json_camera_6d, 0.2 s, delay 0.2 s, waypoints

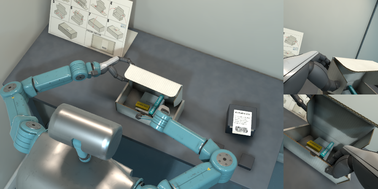R 65 116 1793, -22 50 84, 45 -71 54, 0, tips 16 40 124, 23 52 125, 4 52 124. L -52 -90 1799, 82 51 25, -43 85 -32, 47, tips 14 -16 124, 21 -78 125, 4 -79 125. Base. Camera 2454, -1 -52 -85
{"right": {"position": [0.065, 0.116, 1.793], "rotation": [-0.865, -0.497, 0.072, 0.453, -0.711, 0.538], "gripper": 0.000, "thumb": [0.016, 0.040, 0.124], "index": [0.023, 0.052, 0.125], "middle": [0.004, 0.052, 0.124]}, "left": {"position": [-0.052, -0.090, 1.799], "rotation": [0.374, -0.154, -0.915, -0.429, 0.846, -0.318], "gripper": 0.047, "thumb": [0.014, -0.016, 0.124], "index": [0.021, -0.078, 0.125], "middle": [0.004, -0.079, 0.125]}, "base": [0.000, 0.000, 0.000]}

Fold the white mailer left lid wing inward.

{"right": {"position": [0.064, 0.122, 1.800], "rotation": [-0.864, -0.499, 0.067, 0.450, -0.706, 0.546], "gripper": 0.000, "thumb": [0.018, 0.065, 0.112], "index": [0.020, 0.037, 0.117], "middle": [0.005, 0.047, 0.121]}, "left": {"position": [-0.029, -0.086, 1.794], "rotation": [0.376, -0.157, -0.913, -0.435, 0.841, -0.323], "gripper": 0.008, "thumb": [0.017, -0.043, 0.118], "index": [0.021, -0.060, 0.122], "middle": [0.004, -0.069, 0.123]}, "base": [0.000, 0.000, 0.000]}
